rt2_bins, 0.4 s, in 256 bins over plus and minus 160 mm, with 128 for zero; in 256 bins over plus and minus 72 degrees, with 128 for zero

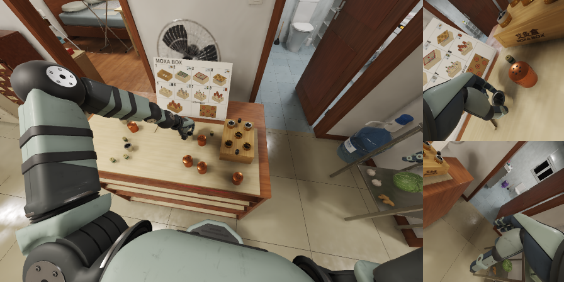R 345 -460 287, 1 -1 -100, 100 -4 1, 81, tips 13 -10 103, 18 89 104, 3 90 105, -11 90 102. L 548 206 54, 1 0 -100, -92 39 -1, 20, tips 12 -15 105, 12 -59 105, 6 -36 60, -9 -34 53. Base. Head 11 54. Camera 126 13 614, 57 11 -81, 19 -98 0

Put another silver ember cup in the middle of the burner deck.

0 128 128 128 128 128 128 0 128 128 128 128 128 128 128 128 128 128 128 128 128 99 173 128 129 128 239 128 128 128 128 128 128 128 128 127 128 128 127 128 128 128 128 128
